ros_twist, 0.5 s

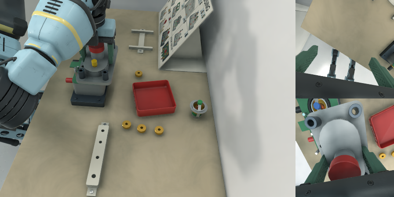R 417 -345 174, 1 0 -100, 92 -38 1, 68. L 472 82 233, 0 0 -100, 0 -100 0, 110. Base. Camera 338 -942 661, 26 61 -75, 94 -33 5

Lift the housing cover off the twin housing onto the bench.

right_twist: {linear: {x: 0.020, y: -0.134, z: -0.014}, angular: {x: 0.00, y: 0.00, z: 0.00}}
right_gripper: {position: 0.055}
left_twist: {linear: {x: 0.000, y: 0.000, z: 0.000}, angular: {x: 0.00, y: 0.00, z: 0.00}}
left_gripper: {position: 0.110}
cmd_vel: {linear: {x: 0.000, y: 0.000}, angular: {z: 0.000}}
